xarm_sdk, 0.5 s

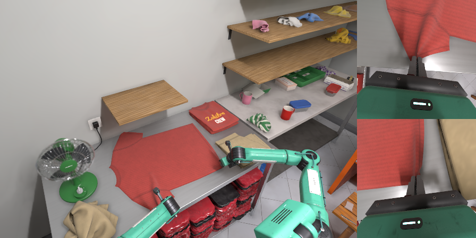R 649 -235 890, 49 0 -87, 0 -100 0, 3. L 550 237 890, 50 0 -86, 0 -100 -1, 3. Base. Camera -47 465 1974, 69 -38 -61, -48 -88 1
right.set_servo_cartesian([648.8, -235.2, 889.6, -179.9, -29.4, -0.2])
right.set_gripper_position(24)
left.set_servo_cartesian([550.5, 237.0, 890.3, -179.6, -30.2, -0.5])
left.set_gripper_position(23)
base.move(0.0, 0.0, 0.0)

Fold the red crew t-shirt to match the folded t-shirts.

right.set_servo_cartesian([617.5, -233.8, 889.3, -180.2, -26.2, 0.2])
right.set_gripper_position(10)
left.set_servo_cartesian([513.6, 238.1, 891.2, -179.8, -23.5, -0.4])
left.set_gripper_position(14)
